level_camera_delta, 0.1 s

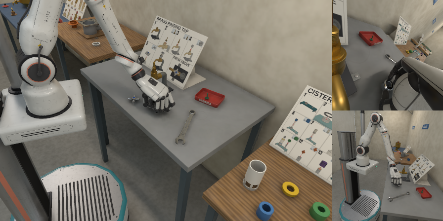R -14 724 913, 2 100 -2, 93 -3 -36, 23, tips 24 36 155, 24 98 156, 9 62 105, -14 57 94, -30 55 84. Base. Camera 1570, 2 62 78, 100 -4 0

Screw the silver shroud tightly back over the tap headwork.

R500500500500500500494t500505500i500495500m500500500r500500499l500500500 B500500500
